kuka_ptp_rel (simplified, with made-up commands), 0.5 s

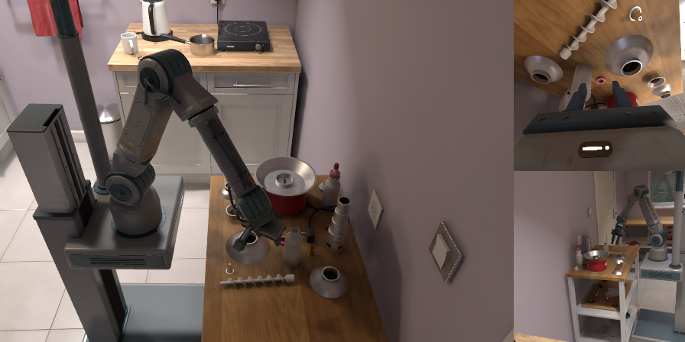R joints 13 18 -20 123 42 49 59, 457 -129 130, 22 34 -91, -85 53 -1, 48. Torso joints 492. Base. Camera 383 -883 975, 3 78 -63, 100 -1 4

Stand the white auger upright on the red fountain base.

PTP_REL {A1 3.00, A2 0.98, A3 0.50, A4 4.99, A5 15.62, A6 -8.99, A7 1.19}
